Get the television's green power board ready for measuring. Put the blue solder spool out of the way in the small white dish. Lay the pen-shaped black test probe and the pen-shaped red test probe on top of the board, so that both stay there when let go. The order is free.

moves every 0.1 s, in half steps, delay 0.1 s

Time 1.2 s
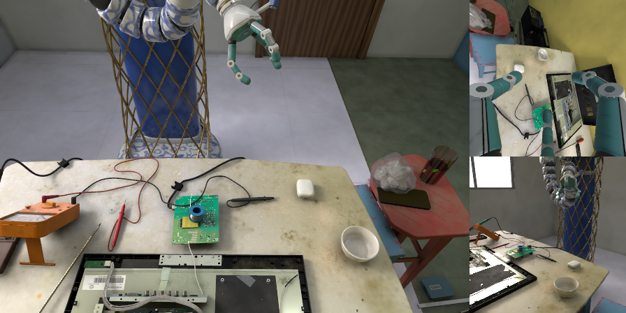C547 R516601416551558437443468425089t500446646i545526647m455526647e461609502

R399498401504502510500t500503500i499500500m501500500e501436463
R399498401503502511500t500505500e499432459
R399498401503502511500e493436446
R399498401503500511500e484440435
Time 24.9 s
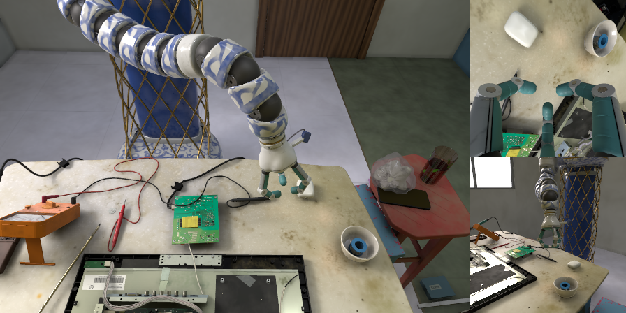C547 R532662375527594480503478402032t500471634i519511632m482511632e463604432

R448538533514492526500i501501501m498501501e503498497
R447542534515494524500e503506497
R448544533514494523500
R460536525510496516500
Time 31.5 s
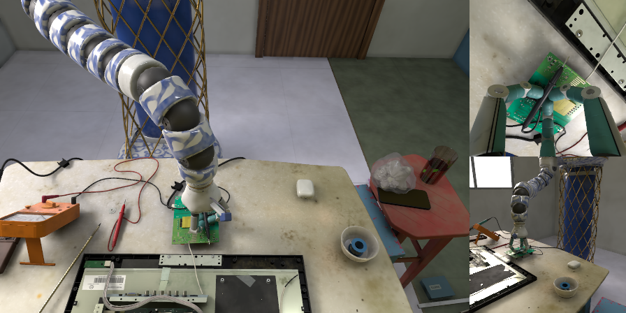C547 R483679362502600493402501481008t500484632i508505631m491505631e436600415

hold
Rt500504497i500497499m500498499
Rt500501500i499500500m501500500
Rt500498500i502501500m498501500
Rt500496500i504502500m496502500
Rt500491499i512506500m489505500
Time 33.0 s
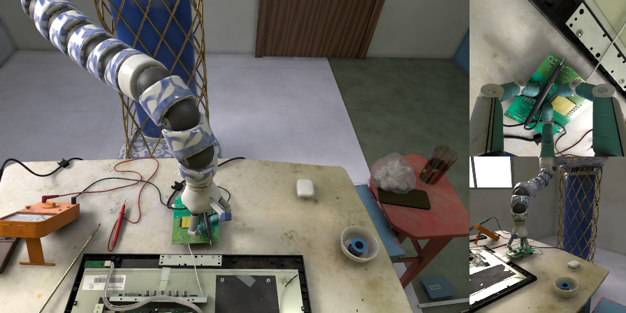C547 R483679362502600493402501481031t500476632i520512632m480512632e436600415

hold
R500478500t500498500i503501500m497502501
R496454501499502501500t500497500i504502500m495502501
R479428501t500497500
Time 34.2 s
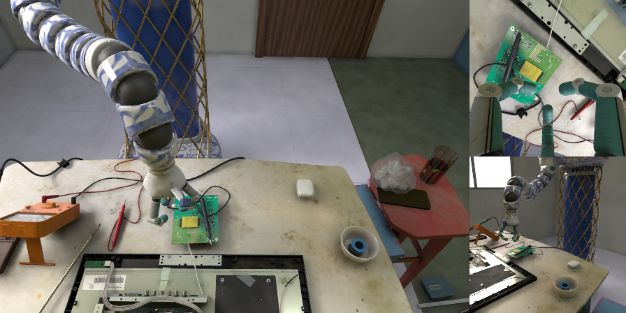C547 R461667361503600491401502488038t500473632i524514632m477514632e421600423

R431500500499506499500e508538534
R424500501499508499500e513538540
R416504503500508500500e512536533
R404510504500508500500e501532530
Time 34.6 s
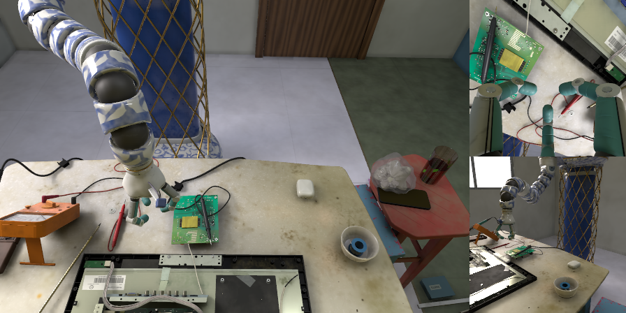C547 R449667361504599490400503492038t500473632i524514632m477514632e422606429

R391516502499510501500e497534528
R394526502497510500500e495542521
R411538503e497554511
R441530499499504501500e497548503
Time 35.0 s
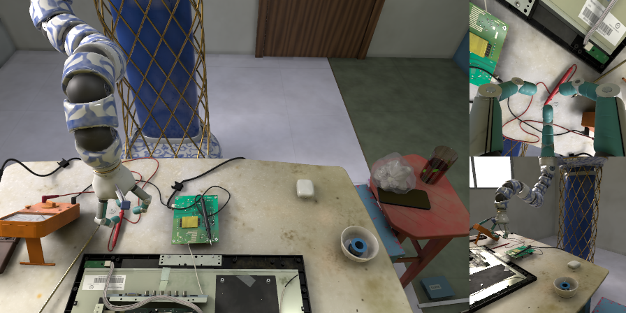C547 R432670362505599490400505498038t500473632i524514632m477514632e421613433

R472518499e497526500
Re500510497
R500500503
hold
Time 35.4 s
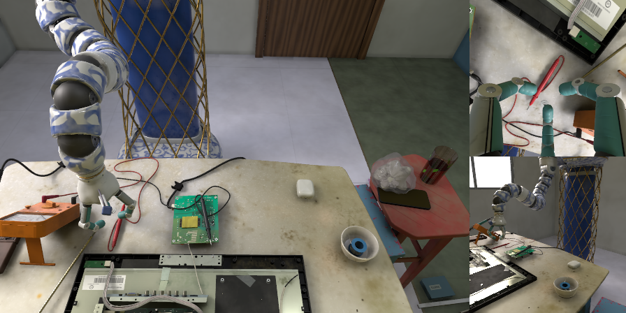C547 R426673361505599489400504499038t500473632i524514632m477514632e421616433

hold
R500518494
R499536484
R496552482
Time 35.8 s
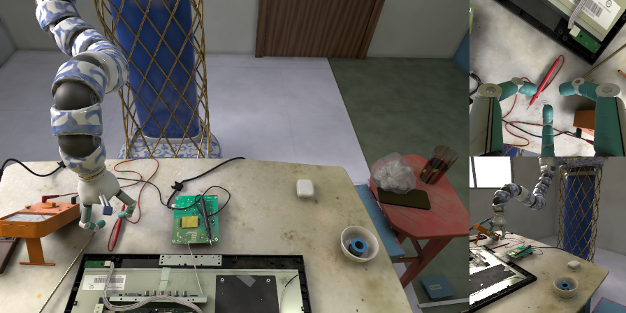C547 R426675361504599489400504499038t500473632i524514632m477514632e420618432

R497556483
R499548490
R500538497
R501524501
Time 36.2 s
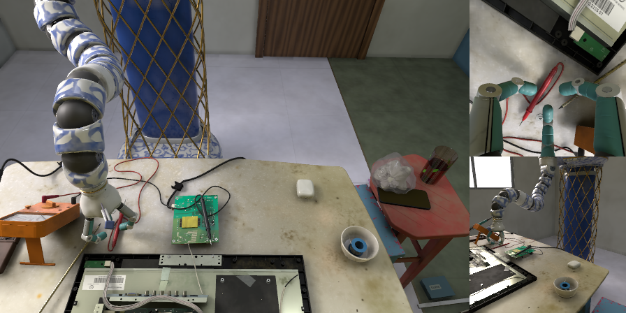C547 R425684358504599489400504499038t500473632i524514632m477514632e416622430

hold
hold
hold
hold
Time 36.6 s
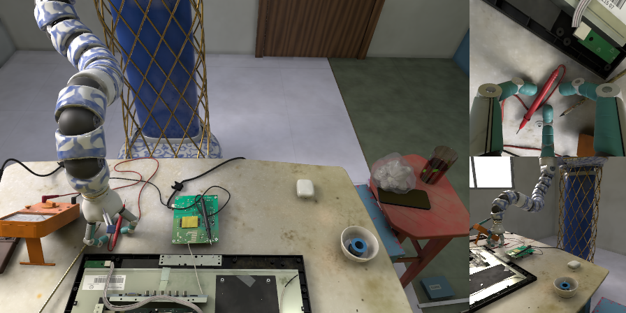C547 R425686358504599489400504499038t500473632i524514632m477514632e416623431

Rt500505500i496498500m504498500
hold
Ri496498500m504498500
Rt500503500i496497500m504497500
Ri496497500m504497500
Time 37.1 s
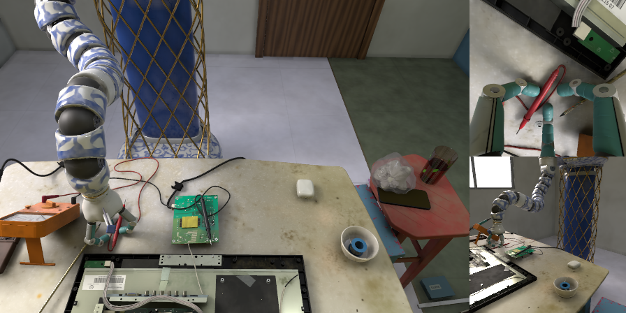C547 R425686358504599489400504499029t500478632i520512632m480512632e416624431

Rt500503500i496497500m504497500
Rt500503500i496498500m504498500
Rt500504500i496498500m504498500
Rt500504500i496498500m504498500
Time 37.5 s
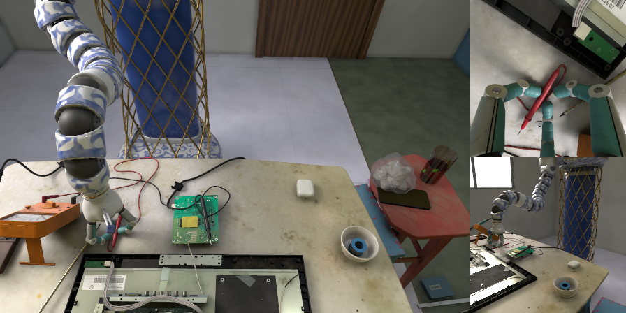C547 R425686358504599489400504499021t500481633i516509632m484509632e416624431

Rt500504500i496498500m504498500
Rt500499500i496498500m504497500
Ri498499500m505497500
Ri501500500
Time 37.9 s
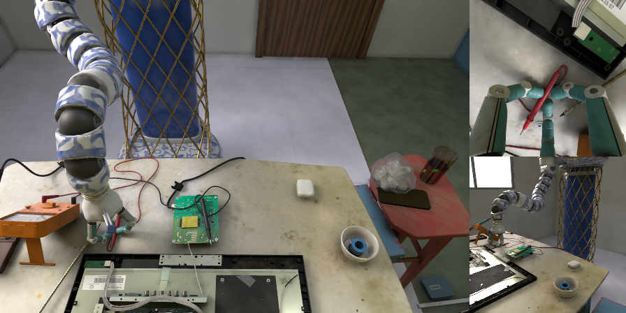C547 R425686358504599489400504499013t500483633i511507633m489507633e416623431

Rm505497499
Rm505497499
Rm505497499
Rm505497499
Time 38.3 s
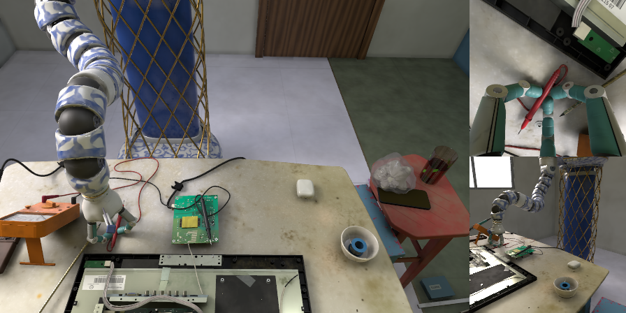C547 R425686358504599489400504499011t500481633i512507633m493505633e416623431

Rm505496499
Rm505496499
Rt500502499i499499499m502498498
R501500501t500505498i496498498m504497496
Rt500506498i495497497m505496495
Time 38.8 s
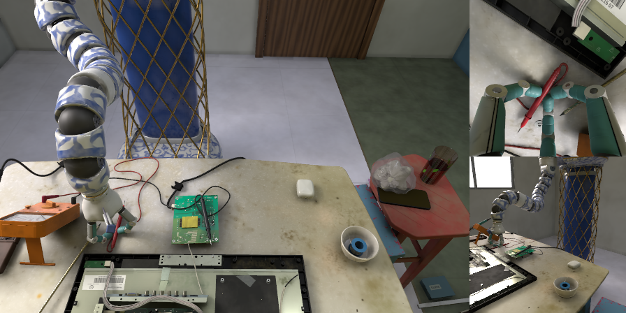C547 R425686358504599489400504499009t500482633i511506632m495504634e416623431

Rt500505498
Rt500505498i497498498m505495495
hold
Ri497498498m506495495
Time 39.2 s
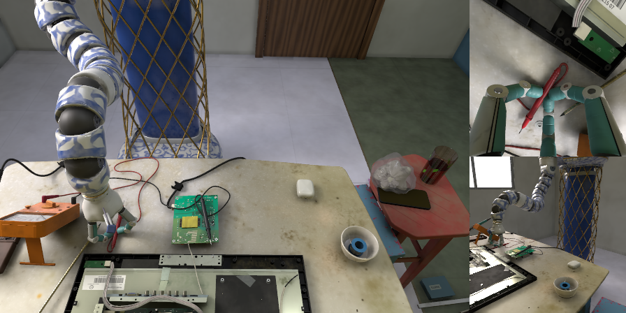C547 R425686358504599489400504499006t500483633i509505631m496504633e416623431

hold
Rt500506497i495497497m507494494
R501496501
R501480501497500500500t500505498i497498499m505495496
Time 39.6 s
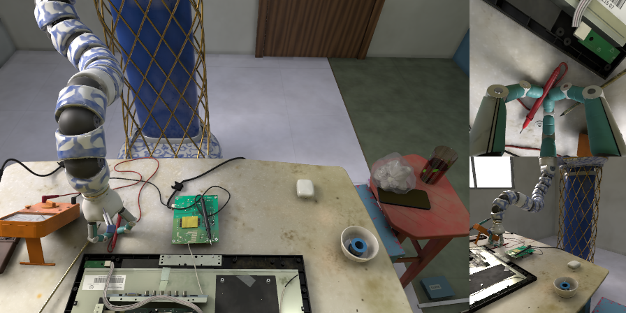C547 R425686358504599489400504499006t500483633i509505631m496504633e416623431

R501460501496500499500
R501430501492500497500
R500408503489502497500
R503386503485500495500
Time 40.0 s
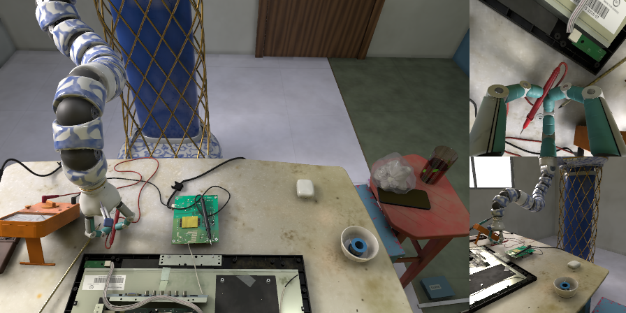C547 R425679358505599486400505499006t500483633i509505632m496504634e418621432

R510378504485498495500
R535386502487492496500
R565408501490486496500e535456502
R600440500494480494500
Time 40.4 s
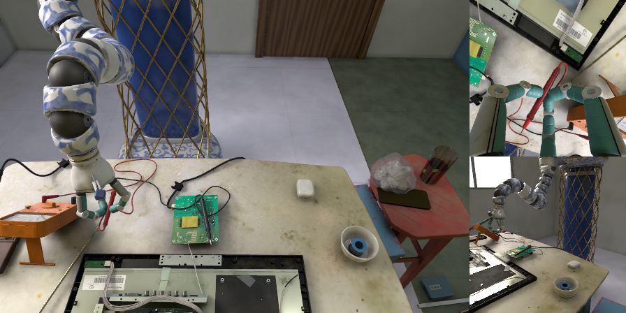C547 R430658358509597478400508495006t500483633i509505632m496504634e425611436

R623466501497474494500e531490489
R634486501499472496500
R637498501500470497500
R637508501501470496500
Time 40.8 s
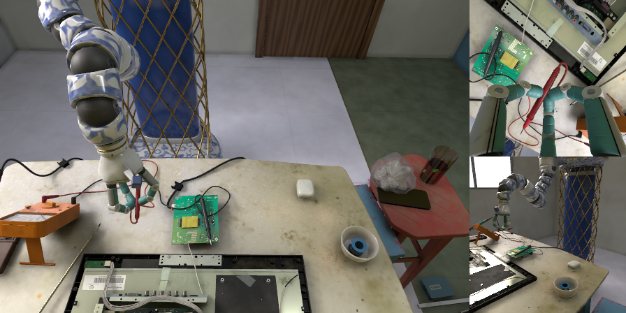C547 R448654358514597478402510482006t500483633i509505632m496504634e429609434

R632518501504472496500
R605546502510478499500
R571574501514486503500
R537586501517492506500e467502434
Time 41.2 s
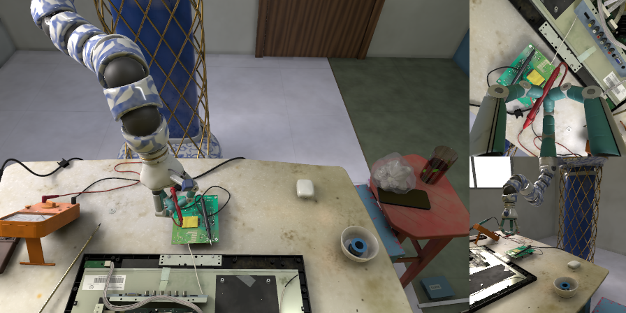C547 R469659358517597484406511468006t500483633i509505632m496504634e431606428

R516580502517496506500e462494440
R501556501e465492456
hold
hold
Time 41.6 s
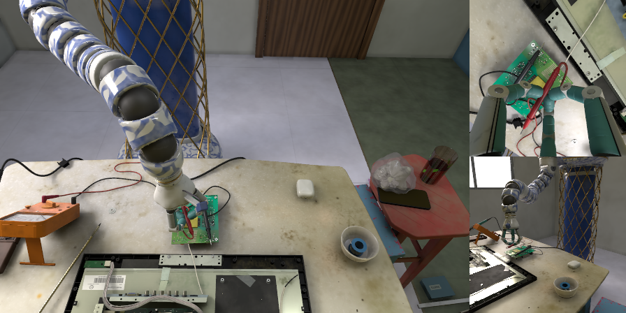C547 R472671358513599493406510466006t500483633i509505632m496504634e426605418

hold
hold
hold
hold
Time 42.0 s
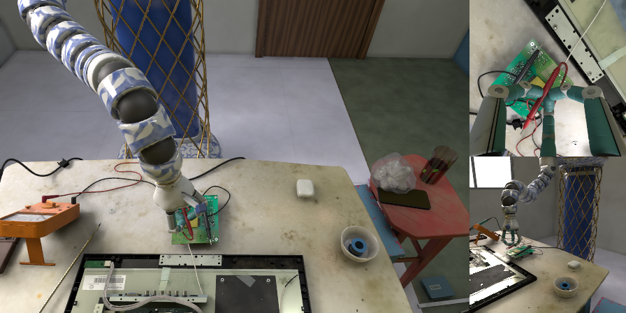C547 R471672358514599493406511466006t500483633i509505632m496504634e425605418

R500500500
hold
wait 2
R500514503
R500530503
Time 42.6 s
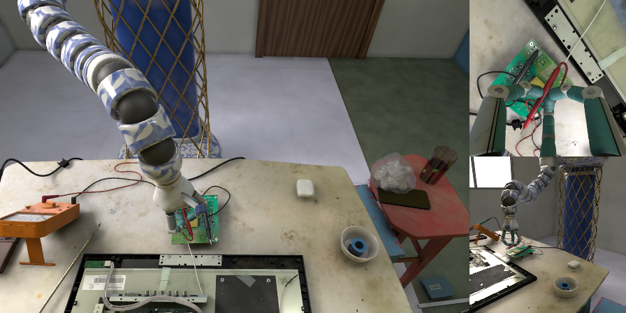C547 R471672358514599493406511466006t500483633i509505632m496504634e424606418

R500540503
R500540503
R500526503
hold
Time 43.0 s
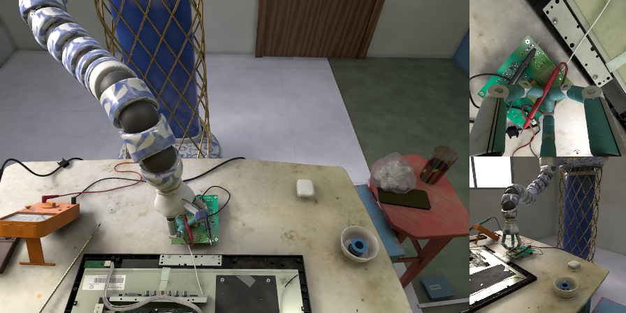C547 R471679358514599493406511466006t500483633i509505632m496504634e424609418

hold
hold
Rt500503499i498499499m503497498
Rt500499500i499500500m501500500
Rt500498500i502501500m498501500
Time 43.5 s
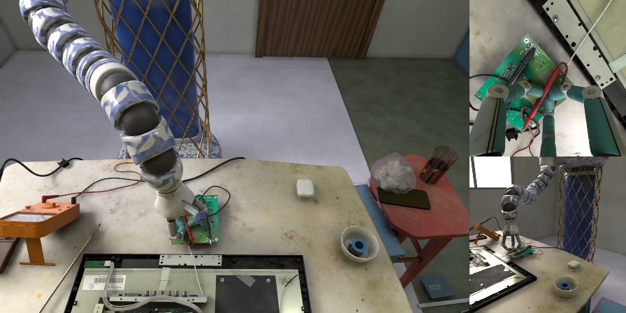C547 R471679358514599493406511466006t500483633i509506632m496504634e424610418

Rt500496500i504502500m496502500
Rt500492500i507504500m487507499
Rt500493499i507504500m483508498
Rt500499499m484507498
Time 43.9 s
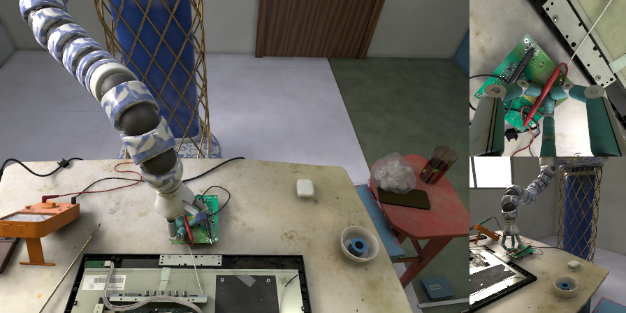C547 R471679358514599493406511466019t500476634i514508632m490508633e424610418

Rt500504499m494502500
Rm500499501
Rm503498501
hold
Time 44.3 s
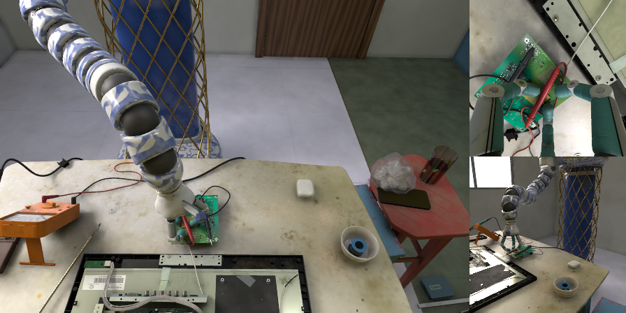C547 R471679358514599493406511466027t500479632i517510632m480511632e424610418

hold
R501482501
R501464501
R501446501e499468493
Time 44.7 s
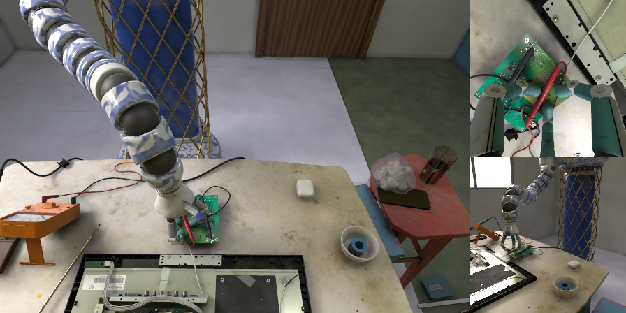C547 R471678358514599493406511466025t500479632i518510632m482510632e425609418

R500442503e490456487
R499456501e488462487
hold
R501488501
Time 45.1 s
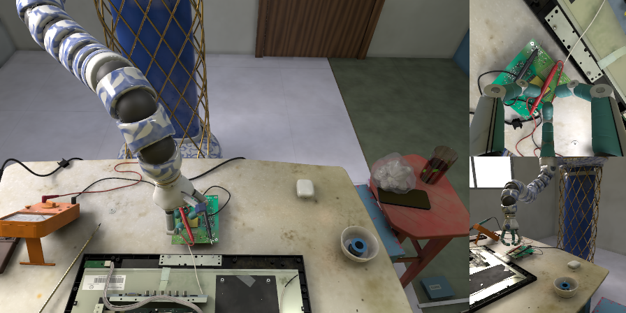C547 R471670358514599493406511466025t500479632i518510632m482510632e423603417

hold
hold
hold
hold
R496494510497500500500t500494500i506503500m494503500
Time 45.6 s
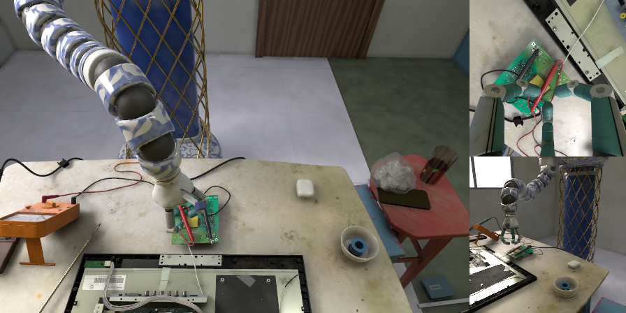C547 R471669358514599493406511466025t500479632i518510632m482510632e423603417

R491490517493500498500t500487504i516509509m484509509
R488484522492502497500t500480512i524514514m476514514
R491480522490500496500t500469512i528516511m473516511
R491480522490500496500t500464509i531518506m470518506e521518563
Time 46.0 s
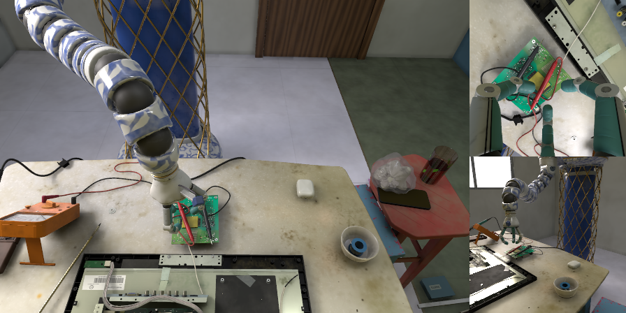C547 R470668360515598489406511466065t500462641i536521643m463521644e423604424

R488478522489500497500t500466504i530517502m470517502e542524573
R487480529487502496500t500476501i521512500m479512500e564532583
R482480531487502496500t500486499e565530587
R481480535487502496500e559522585
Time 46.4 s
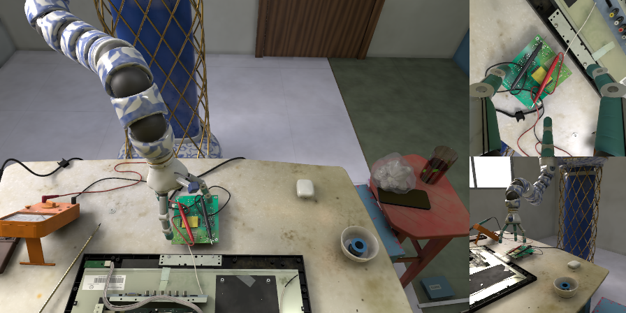C547 R468664363519597483407512466142t500422647i570540647m430540647e431608437

R481480535486500497500e555516577
R481478535486500497500t500499500e550514574
R481474538485500495500
R479472545482502495500
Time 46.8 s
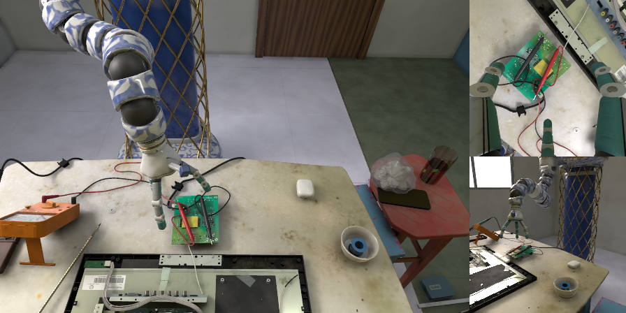C547 R465660368522594475407513465142t500418647i571541646m429541647e439611450

R475466549479502495500
R474462553477502494500
R471460556476502492500
R469458557475502491500
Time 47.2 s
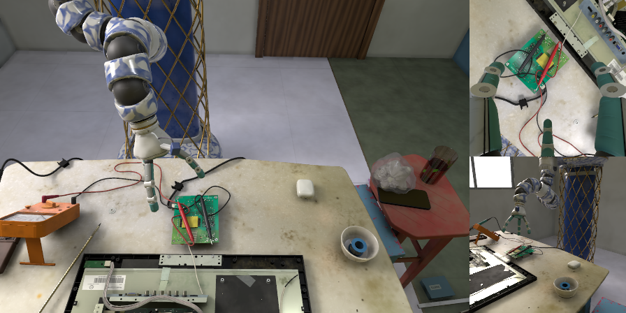C547 R460655376526590465407513464142t500418647i571541646m429541647e446610466

R468456559473502492500e526500600
R469458557473502492500e520514587
R474462553477500494500e511526572
R485472536485500495500e505526548
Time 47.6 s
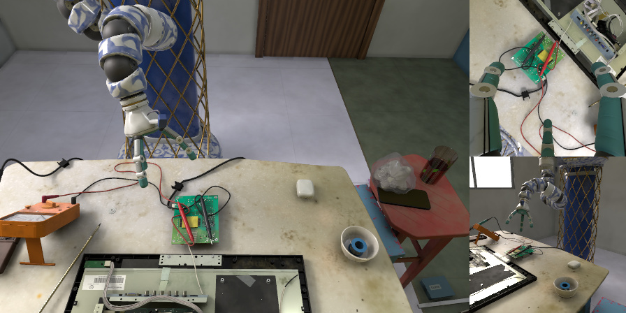C547 R455648385531582452408513464142t500418647i571541646m429541647e449611481

Re502514523
hold
R501496501499500501500
hold
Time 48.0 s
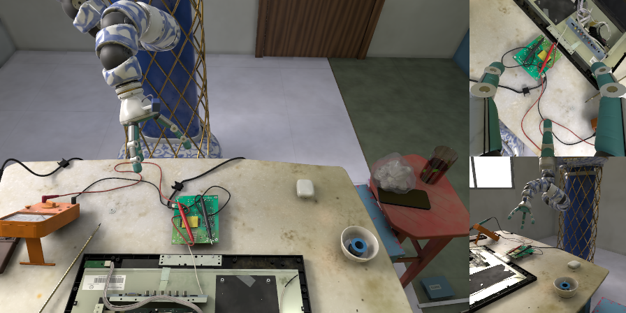C547 R453645388532579448408513463142t500418647i571541646m429541647e449613484

hold
R501498501
hold
hold
